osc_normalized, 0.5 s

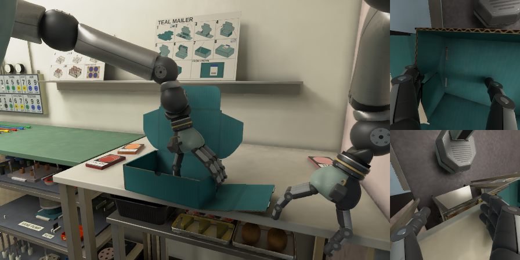R 421 -500 6, -14 46 -88, 18 88 43, 100, tips 0 -59 145, 23 58 147, 0 58 147, -23 58 147. L 497 -231 42, -3 -31 -95, 9 95 -31, 121, tips 0 69 146, 23 -72 148, 0 -69 148, -23 -69 147. Base. Camera -68 -441 315, 91 35 -21, 36 -93 0

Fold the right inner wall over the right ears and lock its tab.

[0.003, 0.013, 0.000, 0.005, -0.014, 0.000, -0.53, 0.000, 0.018, 0.000, 0.000, -0.012, -0.001, 0.000, -0.016, -0.002, 0.000, 0.000, 0.000, -0.001, 0.004, 0.005, -0.007, -0.001, 0.000, -0.63, 0.000, -0.021, -0.001, 0.000, 0.006, -0.003, 0.000, 0.006, -0.001, 0.000, 0.008, -0.002, 0.000, 0.000, 0.000]
